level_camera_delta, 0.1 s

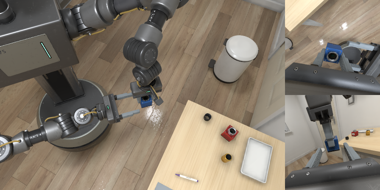R -23 829 373, 96 0 29, 29 0 -96, 70. L 24 816 389, 0 100 0, -96 0 -28, 45. Camera 930, 1 90 44, 100 -1 0

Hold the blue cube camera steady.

R529501508500500500500 L500500500500500500490
